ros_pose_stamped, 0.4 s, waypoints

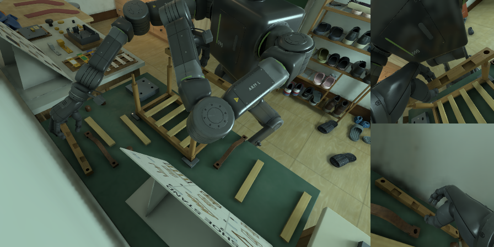R 709 -7 61, 18 7 -98, 92 33 19, 35, tips 15 21 125, 24 72 126, 6 72 126, -10 40 66, -21 39 59. L 210 17 249, -2 0 -100, 93 38 -2, 19, tips 14 -31 124, 23 -65 125, 6 -65 125, -11 -43 56, -22 -42 51. Base. Camera 533 550 635, -32 -58 -75, -91 41 7
right_pose: {position: {x: 0.7088, y: -0.0074, z: 0.0613}, orientation: {x: 0.574, y: 0.813, z: 0.081, w: 0.055}}
right_gripper: {position: 0.0352}
right_thumb: {thumb_x: 0.0150, thumb_y: 0.0215, thumb_z: 0.1248}
right_index: {index_x: 0.0241, index_y: 0.0716, index_z: 0.1255}
right_middle: {middle_x: 0.0061, middle_y: 0.0716, middle_z: 0.1255}
right_ring: {ring_x: -0.0096, ring_y: 0.0402, ring_z: 0.0657}
right_little: {little_x: -0.0215, little_y: 0.0389, little_z: 0.0593}
left_pose: {position: {x: 0.2105, y: 0.0169, z: 0.2490}, orientation: {x: -0.557, y: -0.830, z: 0.005, w: 0.008}}
left_gripper: {position: 0.0190}
left_thumb: {thumb_x: 0.0144, thumb_y: -0.0307, thumb_z: 0.1241}
left_index: {index_x: 0.0232, index_y: -0.0645, index_z: 0.1255}
left_middle: {middle_x: 0.0057, middle_y: -0.0649, middle_z: 0.1247}
left_ring: {ring_x: -0.0105, ring_y: -0.0434, ring_z: 0.0557}
left_little: {little_x: -0.0220, little_y: -0.0418, little_z: 0.0508}
base: {forward: 0.0000, left: 0.0000, turn_left: 0.000}

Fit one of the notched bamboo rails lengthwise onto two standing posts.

right_pose: {position: {x: 0.7155, y: -0.0044, z: 0.0607}, orientation: {x: 0.599, y: 0.793, z: 0.087, w: 0.063}}
right_thumb: {thumb_x: 0.0149, thumb_y: 0.0212, thumb_z: 0.1248}
right_middle: {middle_x: 0.0061, middle_y: 0.0716, middle_z: 0.1254}
right_ring: {ring_x: -0.0097, ring_y: 0.0401, ring_z: 0.0657}
right_little: {little_x: -0.0215, little_y: 0.0393, little_z: 0.0591}
left_pose: {position: {x: 0.2104, y: 0.0167, z: 0.2493}, orientation: {x: -0.557, y: -0.830, z: 0.005, w: 0.008}}
left_gripper: {position: 0.0043}
left_thumb: {thumb_x: 0.0168, thumb_y: -0.0466, thumb_z: 0.1196}
left_index: {index_x: 0.0228, index_y: -0.0556, index_z: 0.1224}
left_middle: {middle_x: 0.0053, middle_y: -0.0572, middle_z: 0.1214}
left_ring: {ring_x: -0.0103, ring_y: -0.0429, ring_z: 0.0557}
left_little: {little_x: -0.0214, little_y: -0.0413, little_z: 0.0513}
